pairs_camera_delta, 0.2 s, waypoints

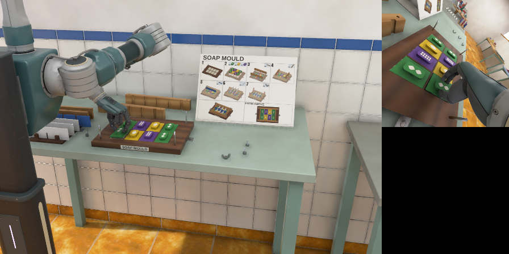R -281 6 1493, 6 93 36, 97 3 -22, 21, tips 14 28 124, 23 64 125, 6 64 125, -10 43 56, -22 42 51. Base. Camera 669, -1 -91 -42

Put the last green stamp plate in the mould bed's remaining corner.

position x=-1 y=+0 z=+1 grip=-15 thumb thumb_x=+1 thumb_y=+16 thumb_z=-5 index index_x=+0 index_y=-8 index_z=-2 middle middle_x=+1 middle_y=-7 middle_z=-3 ring ring_x=+0 ring_y=+0 ring_z=+0 little little_x=+1 little_y=+0 little_z=+0 | base forward=+0 left=+0 turn_left=+0.0
